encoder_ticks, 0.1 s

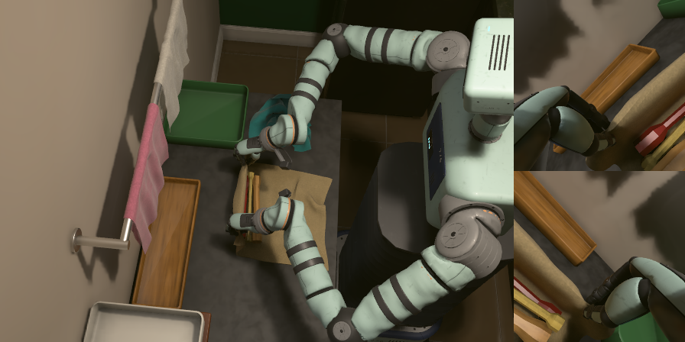R joints 62 39 -72 101 49 -87 108, 524 -76 87, 13 2 -99, 99 1 13, 1, tips 11 27 105, 16 40 105, 4 41 106. L joints 46 40 -54 106 45 -91 95, 518 126 88, 13 -2 -99, -99 -1 -13, 1, tips 13 -28 105, 19 -42 105, 4 -42 106. Torso joints 333. Base. Camera 439 671 1471, 3 -46 -89, -100 -9 2
2749,2490,1230,3202,2600,1063,3276,1,11,27,105,16,40,105,4,41,106,2570,2505,1439,3255,2560,1015,3129,1,13,-28,105,19,-42,105,4,-42,106,333,0,0,2048

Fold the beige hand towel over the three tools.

2750,2491,1232,3208,2605,1056,3278,0,15,46,98,16,29,100,4,35,102,2568,2506,1440,3263,2560,1005,3134,0,14,-46,98,17,-31,101,4,-35,102,333,0,0,2048
